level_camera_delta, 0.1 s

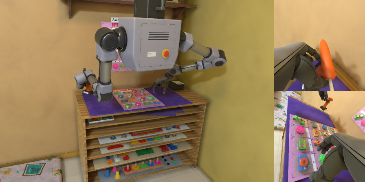R 200 516 1505, 1 100 0, -96 1 30, 63, tips 15 8 124, 24 85 125, 5 86 125, -11 40 66, -27 37 59. L -392 489 1559, 45 46 76, 89 -24 -38, 29, tips 15 -16 125, 23 -74 126, 5 -45 63, -12 -43 56, -28 -40 50. Base. Camera 1357, 1 32 95, 100 -4 0

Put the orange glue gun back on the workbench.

R504486506500535501501t500500500i500500500m500500500r500500500l500500500 L500500500500500500485t503487498i499515497m500500500r500500500l500500500 B500500500
